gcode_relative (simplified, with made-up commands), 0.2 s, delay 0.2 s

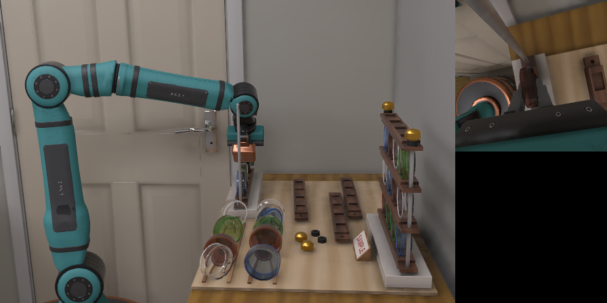R 499 310 94, -9 37 -92, 97 23 -1, 22. Camera 1047 -1423 560, -32 92 -23, 95 33 -3

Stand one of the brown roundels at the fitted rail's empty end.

G91 G1 X-0.1 Y0.5 Z0.0 A0.0 B0.0 C0.0 S0.0
